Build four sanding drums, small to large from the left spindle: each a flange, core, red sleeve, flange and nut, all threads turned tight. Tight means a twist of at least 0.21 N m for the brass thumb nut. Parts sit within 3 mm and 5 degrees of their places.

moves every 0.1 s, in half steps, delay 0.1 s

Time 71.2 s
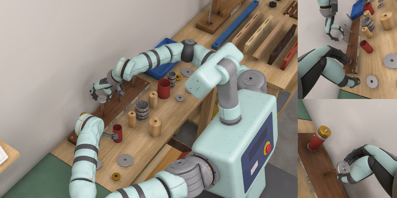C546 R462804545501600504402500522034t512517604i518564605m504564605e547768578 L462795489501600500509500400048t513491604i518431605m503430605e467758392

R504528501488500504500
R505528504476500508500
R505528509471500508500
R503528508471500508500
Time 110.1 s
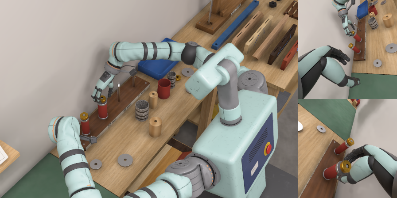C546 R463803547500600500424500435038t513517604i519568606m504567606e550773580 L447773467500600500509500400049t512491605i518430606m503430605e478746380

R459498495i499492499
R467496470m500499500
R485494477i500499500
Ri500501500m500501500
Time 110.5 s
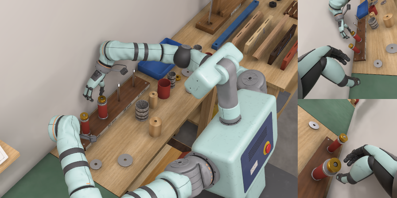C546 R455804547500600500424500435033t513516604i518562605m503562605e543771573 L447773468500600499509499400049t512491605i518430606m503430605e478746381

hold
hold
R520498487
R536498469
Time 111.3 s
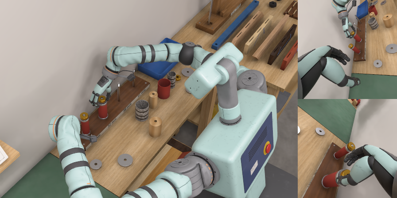C546 R463804539500600501424500435037t512513604i518563605m503563605e547772578 L448773468500600499509499400049t512491605i518430606m503430605e479746380

R519498538t501502500
R479498548t499500500
R462500554
R462500554m499492499
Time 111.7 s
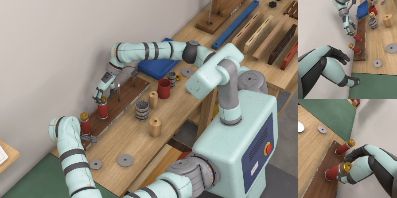C546 R464803546500600500424500435039t514517604i519566605m504569606e551772581 L448773467500600500509500400049t512491605i518430606m503430605e478746380

R461500521i499493500m500494499
R465498475i499494500m500498500
R492494456i500498500
R524494456m500501500
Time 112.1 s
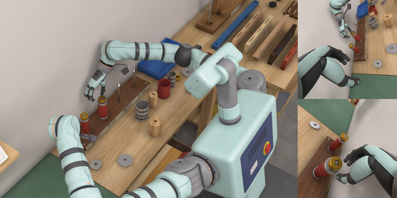C546 R456804547500600500424500435033t513516604i518562605m503562605e544771575 L447773468500600499509499400049t512491605i518430606m503430605e478746381

R536496458i500501500
R537496456
R549496480t508509500
R554498515
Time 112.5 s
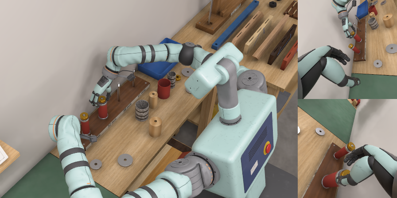C546 R463804539500600501424500435036t512513604i518562605m503563605e547772578 L448773468500600499509499400049t512491605i518430606m503430605e479746380

R519498538t501502500
R479498548t499500500
R462500554
R462500554m499492499
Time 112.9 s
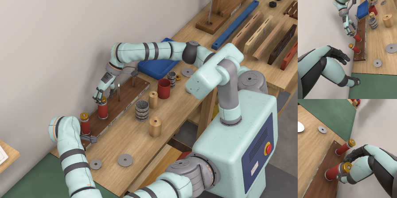C546 R464803546500600500424500435038t513517604i518566606m504569606e551773581 L448773467500600500509500400049t512491605i518430606m503430605e478746380

R461500521i499494499m499494499
R465496475i499494500m500498500
R492494456i500498500
R523494458m500501500
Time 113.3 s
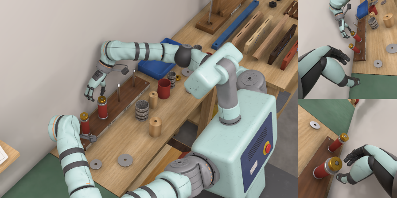C546 R456804547500600500424500435033t513517604i518562605m503562605e544772575 L447773468500600499509499400049t512491605i518430606m503430605e478746381

R536498458i500501500e519500518
R538498457t507504501
R549496480t509509501
R552496514
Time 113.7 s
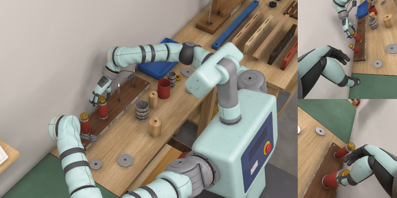C546 R463804539500600500424500435036t512514605i518563605m503563605e547771578 L448773468500600499509499400049t512491605i518430606m503430605e479745380

R519498538t501502500
R479498548t499500500
R463500554
R463500556m499492499
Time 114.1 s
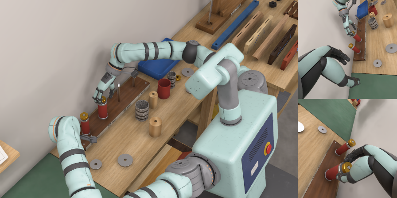C546 R464804546500600500424500435038t514517605i518566606m504569606e551772581 L448773467500600500509500400049t512491605i518430606m503430605e478746380

R461500521i499493499
R463498475m500498500
R492494456i500498500m500501500
R526494456m500501500
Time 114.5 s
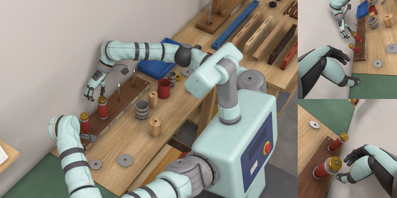C546 R456804547500600500424500435033t513517605i518562605m503562605e544771575 L447773468500600499509499400049t512491605i518430606m503430605e478746381

R538496459i500501500
R538496457t507503500
R549496480t509508499
R552498514t505506499
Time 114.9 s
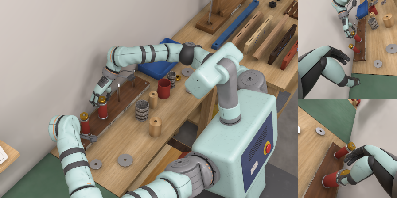C546 R463804539500600501424500435036t512514605i518563605m503563605e547772578 L448773468500600499509499400049t512491605i518430606m503430605e479745380

R519498538t501502500
R479498548t499500500
R462500554t498499500
R461500556m498492499
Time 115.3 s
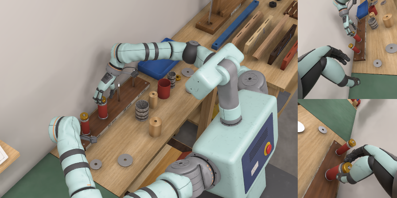C546 R464804546500600500424500435038t514517604i519565605m505569606e551772581 L448773467500600500509500400049t512491605i518430606m503430605e478746380

R459500522i498494500m499493499
R464498477i499493500m500498500
R494494457i500498500
R525494458m500501500
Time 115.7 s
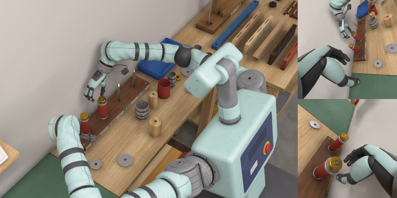C546 R456804546500600500424500435033t512516604i517561605m503562605e544771575 L447773468500600499509499400049t512491605i518430606m503430605e478746381

R536496458i500501500e517500517
R538496457t509501501
R549496479t512508501
R553496512
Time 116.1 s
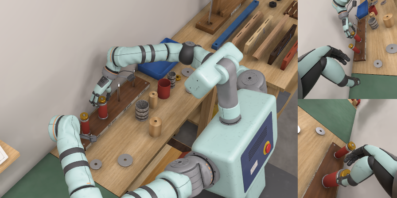C546 R463804540500600500424500435037t511513604i518562605m503562605e547771578 L448773468500600499509499400049t512491605i518430606m503430605e479745380

R519498538t501502500
R478498549t498500500
R461498556
R460500557
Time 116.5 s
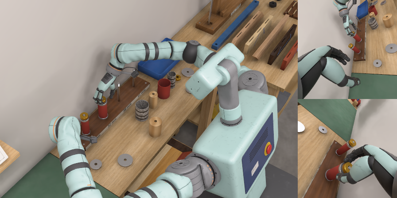C546 R464804546500600500424500435038t514516605i518564606m505569606e551772581 L448773467500600500509500400049t512491605i518430606m503430605e478746380

R461500523m499493499
R461498478i499494500m500498500
R475494471i500498500
R493494484m500501500
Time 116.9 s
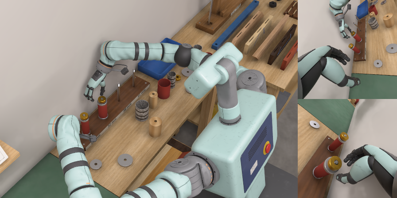C546 R455805548500600500424500435033t513516605i517562605m503562605e544771575 L447773468500600499509499400049t512491605i518430606m503430605e478746381

Ri500501500
hold
hold
hold
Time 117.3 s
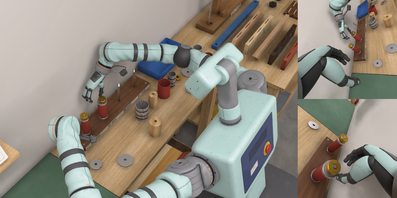C546 R455804547500600500424500435034t513516605i517562605m503562605e543771573 L448773468500600499509499400049t512491605i518430606m503430605e478746380

R529498492
R551500486t500503500i500497500m500497500
R540500490500504500500t501501500i500494500m500495500
R517498496498506499500
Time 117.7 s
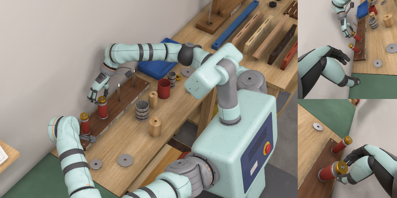C546 R461805545500600501423500436031t512517605i517560606m503560605e548772579 L448773468500600499509499400049t512491605i518430606m503430605e478746380

Rm500495500
Rt500503499m500499499
R504496501t501514497i500491498m500497499
Rt502526492i500484494m501494497
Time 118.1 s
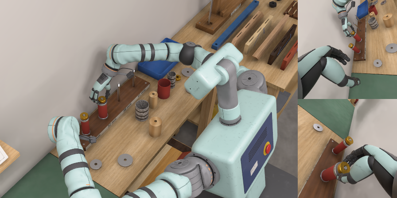C546 R461805545500600500422500438028t513517604i518558606m503557605e548772579 L447773468500600500509500400049t512491605i518430606m503430605e478746380

Rt503531488i499479492m501490496
Rt502526491i499481493m501491497
Rt501521494i499484495m500492498
R504496500500504500500
R504496500500516500500
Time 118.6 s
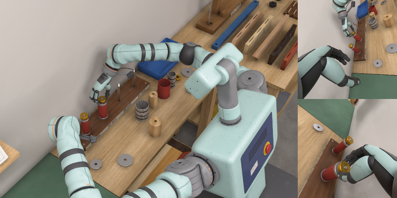C546 R461805545500600500422500438024t513520604i518558605m504557605e548772579 L447773468500600500509499400049t512491605i518430606m503430605e478746380

R504496501500530500500
R504496501500538500500
R504496501502538501500t505524492i499483494
R503496503502538501500t507527490i498481493m500490496
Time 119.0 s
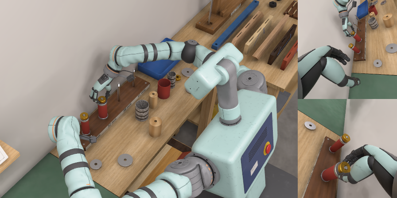C546 R461805545500600500411500454024t510520604i518557605m503557605e550770581 L448773468500600500509500400049t512491605i518430606m503430605e478746380

R503496503500540500500t509530488i498480492m500488495e501478503
R503496503500540500500
R503496503500540500500t510530488i499479492
R503496503500540500500
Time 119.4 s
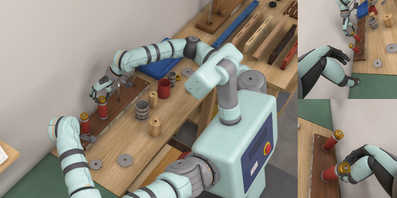C546 R461805545500600500402500481024t508521604i518557605m503557605e551766582 L447773468500600500509500400049t512491605i518430606m503430605e478746380

R502496505500540500500
R503496503500542500500
R503496503502542501500t513530488
R503496503502540501500
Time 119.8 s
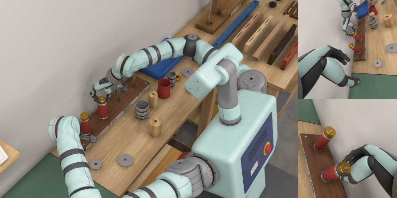C546 R461805545501600500400501510023t507521604i520556605m503557605e549763581 L447773468500600500509499400049t512491605i518430606m503430605e478746381

R504496501500540500500
R504496501500540500500t515530487i497479492m501490496
R504496500500538500500
R505496498500524500500
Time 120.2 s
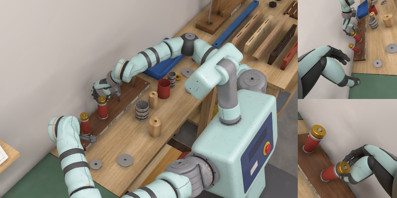C546 R461805546500600500408500538022t506521604i519557605m503555604e546759578 L447773468500600499509499400049t512491605i518430606m503430605e478746381

Rt517530487m500493497
hold
hold
R502494494t510516496i499488497m501497499
Rt499500500i500499500m501500500
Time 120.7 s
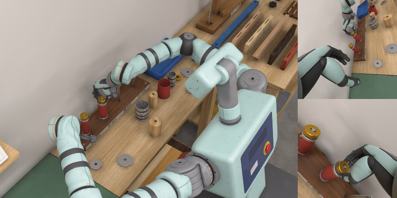C546 R462805546500600500412500547021t507522603i518558605m503554604e545758576 L448773468500600499509499400049t512491605i518430606m503430605e478746380

Rt500499500i500501500m500501500
R502492494t501499500i500501500m500501500
R505478498t502498500i500502500m500502500
R510466502500498500500t502500500i500499500m500500499
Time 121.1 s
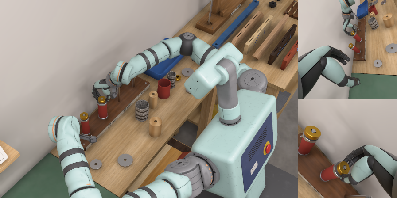C546 R461804545500600500412500548026t505520603i518560606m503557604e545758576 L447773468500600499509499400049t512491605i518430606m503430605e479746380

R530466510500494500500t502494500i500505500m500505500
R553474523500488500500t503489501i500510500m500512501
R575488534500482500500t504486500i500514499m500516501
R591502542500478500500t504490501i500509500
